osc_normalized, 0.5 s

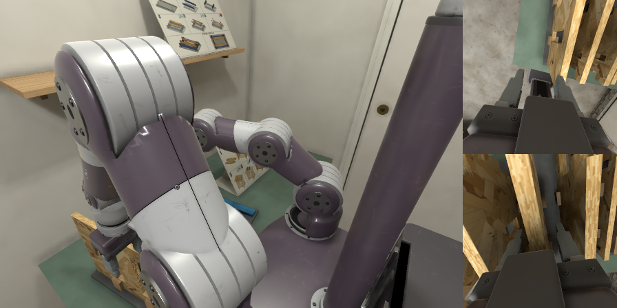R 568 -37 1025, 16 2 -99, 16 -99 0, 55. L 360 157 1191, 13 1 -99, 8 -100 0, 55. Base. Camera -37 283 1678, 51 -68 -52, -80 -60 0

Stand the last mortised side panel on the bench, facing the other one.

[-0.002, 0.002, -0.107, 0.000, 0.000, 0.000, -0.17, -0.002, 0.000, 0.001, 0.000, 0.000, 0.000, -0.17, 0.000, 0.000, 0.000]
